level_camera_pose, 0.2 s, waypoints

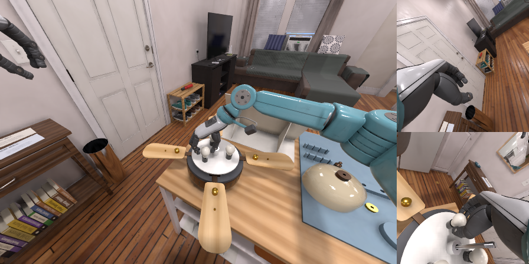R 25 354 332, -1 100 0, -100 -1 -5, 36, tips 15 21 124, 21 72 125, 4 72 125. L -388 77 333, -1 94 34, 5 34 -94, 26, tips 15 -26 124, 21 -68 125, 5 -68 125. Base. Head 0 39. Camera 543, 0 63 78, 100 0 0
R506588333499600500400499495036t500500500i500500500m500500500 L403519333499594534505534406026t500500500i500500500m500500500 B500500500 E500500

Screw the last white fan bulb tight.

R506589333500600500400500498015t500502500i500497500m501492500 L403519333499594534504534406026i500499500m500501500 E496505
